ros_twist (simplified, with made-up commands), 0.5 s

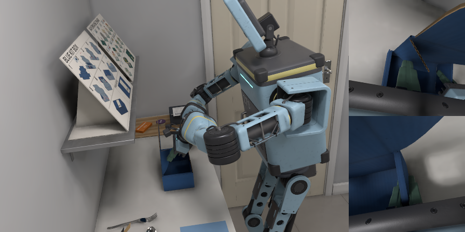R 446 -119 898, 57 -1 -82, -2 -100 0, 9. L 451 72 1016, 53 -21 -82, -7 -98 20, 0. Base. Camera 456 1231 1759, -4 -90 -43, -99 9 -11

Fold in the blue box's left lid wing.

right_twist: {linear: {x: 0.000, y: 0.000, z: 0.000}, angular: {x: 0.00, y: 0.00, z: 0.00}}
right_gripper: {position: 0.007}
left_twist: {linear: {x: 0.021, y: -0.024, z: 0.001}, angular: {x: 0.10, y: -0.04, z: 0.04}}
left_gripper: {position: 0.000}
cmd_vel: {linear: {x: 0.000, y: 0.000}, angular: {z: 0.000}}
